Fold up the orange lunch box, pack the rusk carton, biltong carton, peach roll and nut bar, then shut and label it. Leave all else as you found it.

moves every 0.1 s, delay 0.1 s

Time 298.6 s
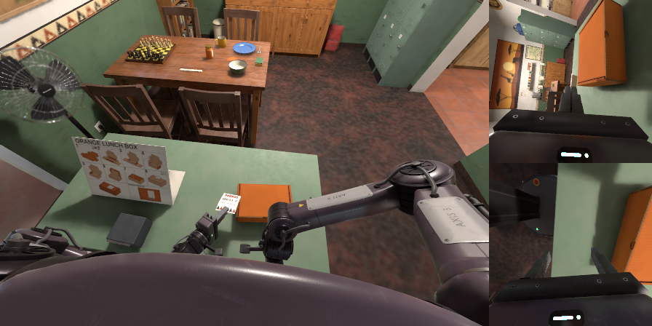C555 R521684273500600500491500600080e586581289 L482672313554528580496595470000e392601262

R527498516500503506460 L532500507500496501500
R540497523500504508500 L546501509500495501500
R546496527500505510460 L554500511500494501500
R547495529500506511460 L555500511500494501500e549528503
R544495532500505510460 L553501510500494501500e552524503
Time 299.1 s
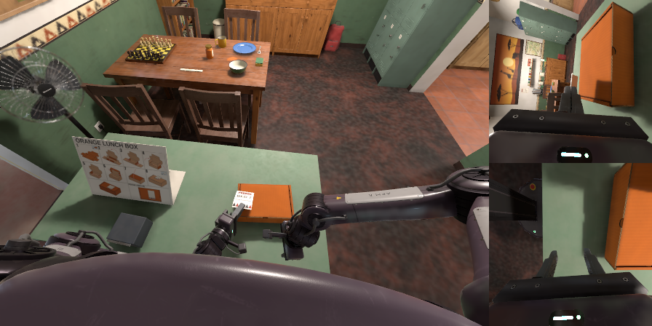C555 R536683282489599500497500600044e607572278 L501672318548528583497595470000e406612262

R535496539500504508462 L549502510500494501500e554520500
R525497546500503506500 L542504509500494501500
R514497553e491493515 L527513507
R505497555 L512522503
R500497558 L502523498
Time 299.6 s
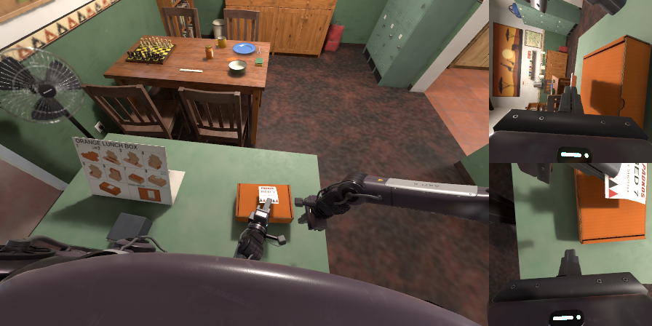C555 R553681306476597500504500600000e614564271 L525676324538528588499595470000e432622262

R498498555 L499519495500500500500
R490499550 L499517493
R478501543 L499515493
R462504528e461509526 L499515493
R450507513e462510521 L498514495
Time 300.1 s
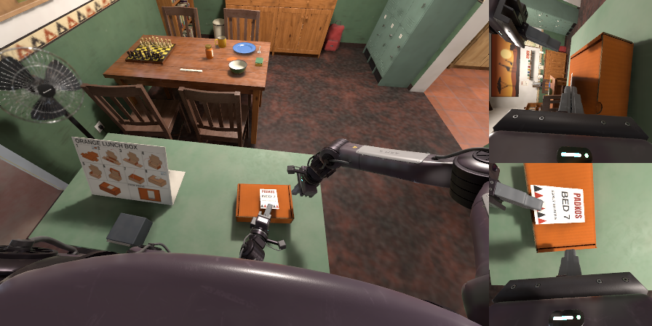C555 R549681336476597500504501600000e599567286 L526687321538528588498595470000e440624257

R452510505 L499508497
R461512502
R476516500
R488518499
R496514499
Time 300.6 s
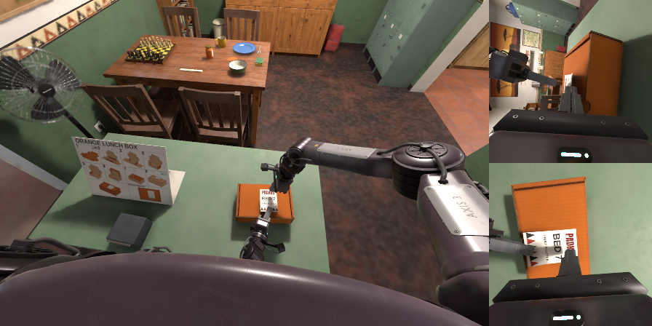C555 R528688340476597500504501600000e582574293 L526691320538529588499595470000e443624256

R499510499
R500507499
R500505498
R500504499 L499496499
R500505499 L499493499500500500516
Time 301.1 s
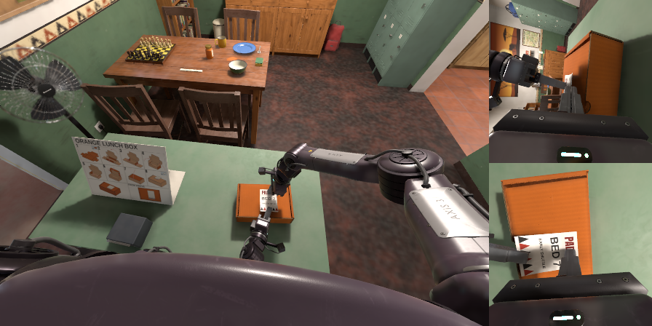C555 R527694340476597500504501600000e579578293 L526691320538529588498595470000e443624256

hold
hold
hold
L499499497
hold
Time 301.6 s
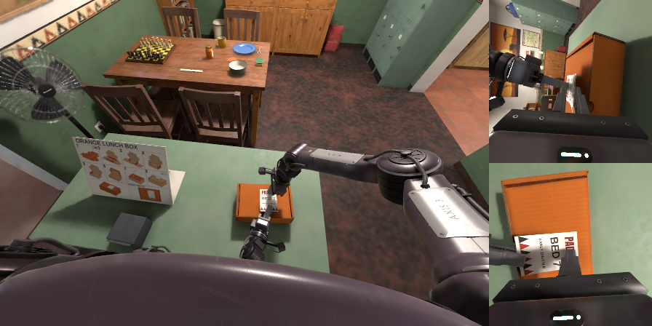C555 R527694341476597500504500600000e579578294 L526689321538529588498595470016e441624257

L500499499
L500499493
L499499486
L498499481
L498500477500500500484
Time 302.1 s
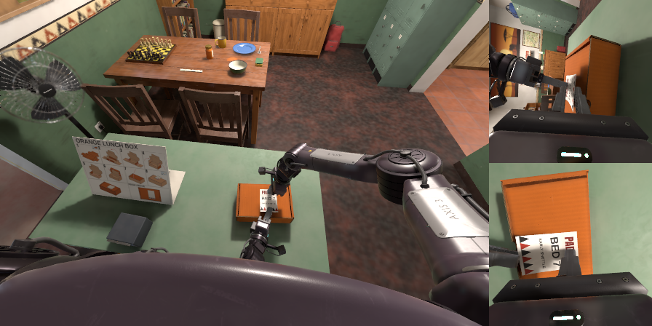C555 R527694341476597500504501600000e578578294 L526689317538529588498595470016e441624255

L499505473
L499511471
L499517484
L500519500
L500514510e514500504
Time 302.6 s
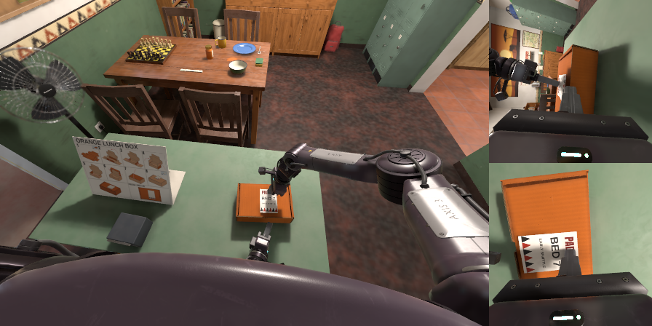C555 R527694341476597501504500600000e578578294 L526694305538529588498595470000e444625248

L500507513
L500502509
hold
hold
hold
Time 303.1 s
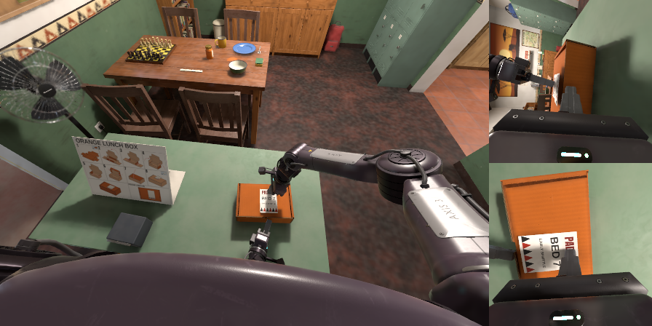C555 R527694341476597500504500600000e578578294 L526698309538529588498595470000e448625249

hold
L499500500
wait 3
R499505489
R499504478
R498505468e515500494
R499504464499500500500e515500494 L499499500
